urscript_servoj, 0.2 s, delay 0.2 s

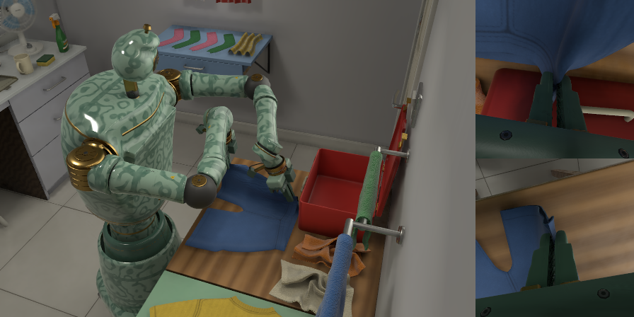R joints 97 -2 -83 106 -134 109 -108, 364 115 107, 2 17 -98, 0 98 17, 3. L joints 106 18 -101 90 -139 94 -135, 602 68 64, 35 9 -93, 3 99 10, 7. Torso joints 211. Base. Camera 823 -947 1026, -29 74 -61, 94 34 -4
servoj([1.6861, -0.0358, -1.4516, 1.8501, -2.3420, 1.9006, -1.8830]) # right
rq_move(247) # right
servoj([1.8451, 0.3122, -1.7650, 1.5768, -2.4180, 1.6430, -2.3494]) # left
rq_move(240) # left
set_torso([0.211])
set_base([0.000, 0.000, 0.0000])

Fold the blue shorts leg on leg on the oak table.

servoj([1.6581, 0.1752, -1.3624, 2.0656, -2.3100, 1.9092, -1.8991]) # right
rq_move(255) # right
servoj([1.8796, 0.2000, -1.7841, 1.5098, -2.4190, 1.6905, -2.3436]) # left
rq_move(243) # left
set_base([0.000, 0.000, -0.0002])
